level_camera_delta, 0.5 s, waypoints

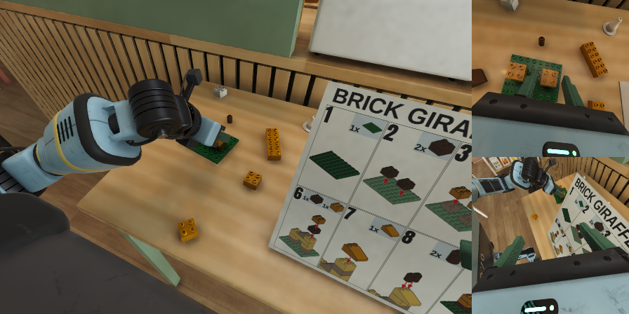R 204 161 93, -64 57 51, 63 1 78, 110. L -48 380 398, 37 75 54, 82 0 -57, 48. Base. Camera 436, 0 76 65, 100 0 0

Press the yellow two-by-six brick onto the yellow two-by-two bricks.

R500500500 L521465493500533501542 B500500500
